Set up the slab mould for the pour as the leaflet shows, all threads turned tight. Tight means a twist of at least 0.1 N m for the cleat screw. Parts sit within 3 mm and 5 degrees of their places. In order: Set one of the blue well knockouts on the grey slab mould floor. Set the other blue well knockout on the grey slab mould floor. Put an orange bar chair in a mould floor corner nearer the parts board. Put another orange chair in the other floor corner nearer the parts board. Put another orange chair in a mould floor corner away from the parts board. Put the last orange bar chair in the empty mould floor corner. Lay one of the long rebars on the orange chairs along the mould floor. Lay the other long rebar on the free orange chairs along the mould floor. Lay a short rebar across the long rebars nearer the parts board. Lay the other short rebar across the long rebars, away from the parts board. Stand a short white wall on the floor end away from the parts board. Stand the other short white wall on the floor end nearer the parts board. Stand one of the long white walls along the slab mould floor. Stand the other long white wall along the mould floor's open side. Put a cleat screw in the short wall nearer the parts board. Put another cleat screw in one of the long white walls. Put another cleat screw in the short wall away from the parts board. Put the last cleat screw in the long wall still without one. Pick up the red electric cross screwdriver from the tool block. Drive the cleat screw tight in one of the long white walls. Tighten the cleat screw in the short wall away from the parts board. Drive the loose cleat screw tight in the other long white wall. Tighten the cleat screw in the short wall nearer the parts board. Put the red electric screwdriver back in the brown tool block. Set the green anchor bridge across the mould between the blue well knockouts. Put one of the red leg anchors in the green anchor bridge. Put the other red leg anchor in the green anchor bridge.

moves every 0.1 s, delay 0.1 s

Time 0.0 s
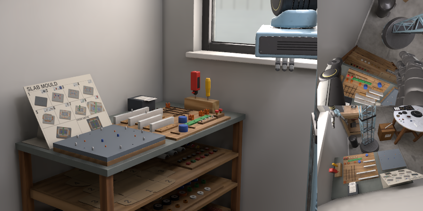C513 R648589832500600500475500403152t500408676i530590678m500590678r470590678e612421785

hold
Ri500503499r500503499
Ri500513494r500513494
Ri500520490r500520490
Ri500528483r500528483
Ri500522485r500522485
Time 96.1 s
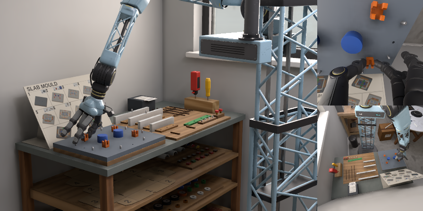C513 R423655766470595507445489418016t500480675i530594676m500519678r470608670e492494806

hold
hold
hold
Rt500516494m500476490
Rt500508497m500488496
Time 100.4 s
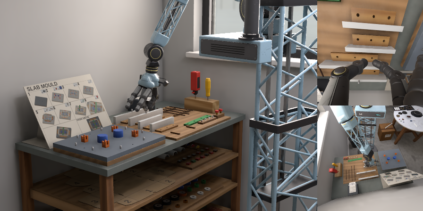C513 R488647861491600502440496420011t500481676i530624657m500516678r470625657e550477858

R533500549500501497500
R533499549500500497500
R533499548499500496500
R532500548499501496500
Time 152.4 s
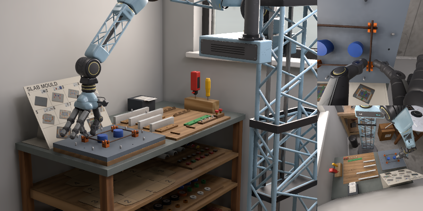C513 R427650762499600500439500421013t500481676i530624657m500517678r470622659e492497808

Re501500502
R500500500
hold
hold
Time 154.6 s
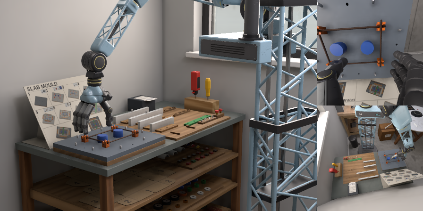C513 R432646771499600500429500429125t500424676i530572678m500572678r470573678e497490814

R515499522500512500500t500507500i500489500m500489500r500489500
R515500522500512500500t500508499i500489500m500489500r500489500
R515500522500511500500t500508499i500489500m500488500r500489500
R515499523500511500500t500509499i500488500m500488500r500489500
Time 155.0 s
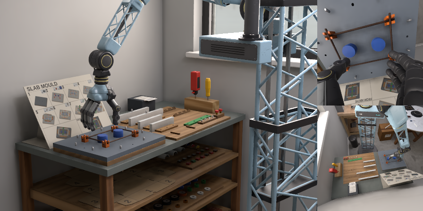C513 R439646780499600500418499442104t500431676i530558678m500558678r470560678e501486818

R515499522499511500500t500509500i500488500m500488500r500488500e511493512
R515499522500511500500t500510500i500488500m500489500r500488500e511493512
R515500523500512500500t500511500i500489500m500489500r500488500
R515500522500512500500t500511500i500489500m500488500r500488500
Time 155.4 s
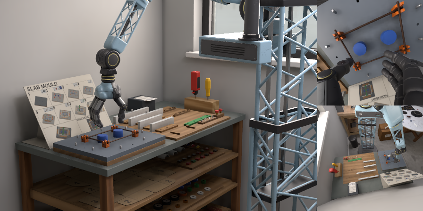C513 R445646789499600500410499456080t500441676i530544678m500544678r470546678e505482822

R516500521500511500500t500510500i500488500m500488500r500488500
R515499522500511501500t500511500i500488500m500488500r500488500
R515499523500511501500t500511500i500489500m500494500r500489500
R515500523500511500500t500512500i500495500m500495500r500495500
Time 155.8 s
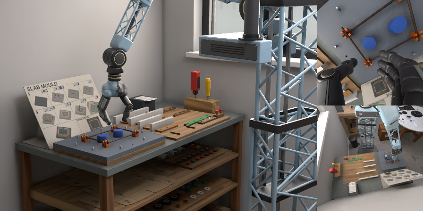C513 R452645799498600501404498473051t500454676i530529678m500529678r470530678e510478826

R514500522500511500500t500512500i500496500m500496500r500495500
R515499522500512500500t500512500e512494511
R515499522500512500500t500508500i500499500m500499500r500499500e512495511
R515499522500511500500t500505499i500496499m500496499r500496499e510496509
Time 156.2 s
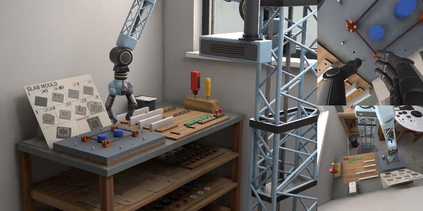C513 R457645807498600501401498487035t500466676i530524678m500525678r470524678e513476828

R515500523500511500500t500501500i500500499m500499500r500499500e509494507
R515500522500511500500t500503500i500501500
R515500522499512500500t500505499i500499500m500498500r500498500
R515499522499512501500t500514496i500493499m500493498r500494498
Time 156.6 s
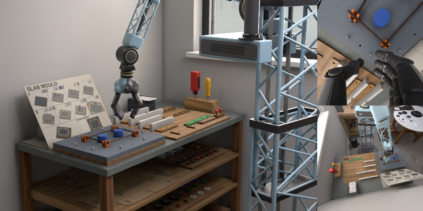C513 R464645818497600501400497506028t500471676i530523678m500523678r470523678e518473832

R516499523500511501500t500501500i500501500m500501500r500501500
R515499522500511500500t500499501
R515500522500512500500i500504501
R515500523500512500500
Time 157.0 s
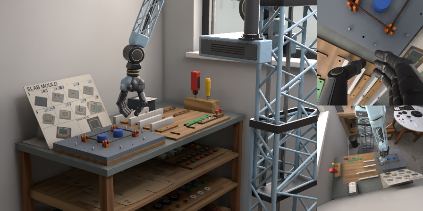C513 R469645826497600501402497520022t500476675i530522678m500522678r470521678e521471835

R515500522500511500500e511496508
R515499522500511500500e512498510
R515500522500511500500e512498509
R515499522500511500500e511498508
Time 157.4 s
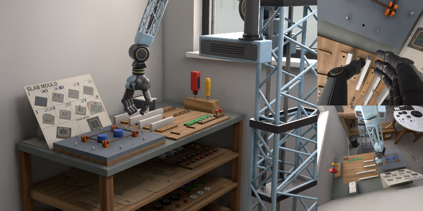C513 R475645835497600502407496536025t500475676i530524678m500523678r470523678e525470838

R515500522500511500500e511499508
R514501522500511501500e511499509
R515503522500510501500
R514504522500510500500
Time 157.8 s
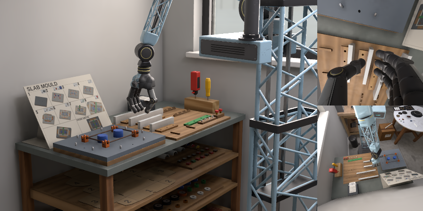C513 R481645844497600502414496550025t500475676i530524678m500523678r470523678e530470842

R512506518500508500500
R510509515500505500500
R509510512500503500500
R507511510
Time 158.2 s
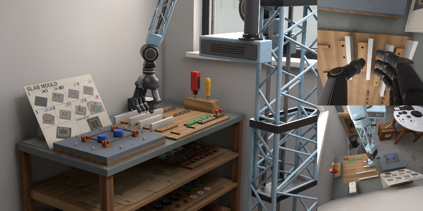C513 R486647851497600502420496560025t500475676i530524678m500523678r470523678e533471845

R504508506
hold
hold
R500499500
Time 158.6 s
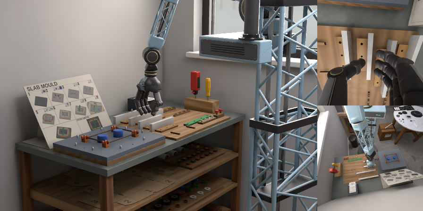C513 R488651854497600502421496561025t500475676i530524678m500523678r470523678e534474847

R500500500
R502508502
R504519504500501500500
R504524505
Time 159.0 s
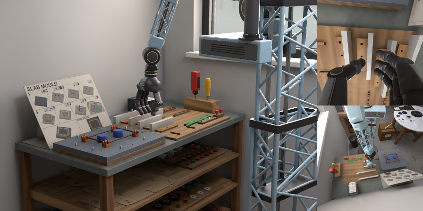C513 R489651854497600503421496561025t500475676i530524678m500523678r470523678e534475847

R502523503
R501514500e493513500
R500506500e497503499
Re499500499
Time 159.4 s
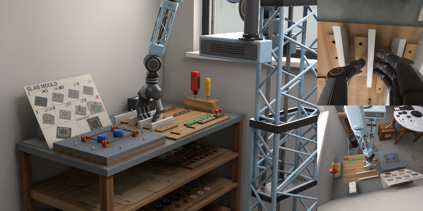C513 R490660856497600502421496562025t500475676i530524678m500523678r470523678e531482848

Rt500501500i500499500m500499500r500499500
Rt500504500i500495500m500496500r500496500
Rt500507500m500492500r500495500
Rt500504500i500495500m500495500r500495500
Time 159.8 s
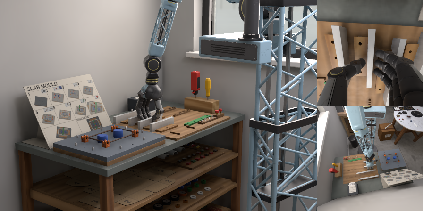C513 R490660856497600503421496562023t500476676i530522678m500522678r470522678e530482848

Rt500504500i500495500m500495500r500495500
Rt500504500i500495500m500496500r500495500
Rt500502499i500499499m500499499r500499499
Rt500513494i500494497m500494497r500494497
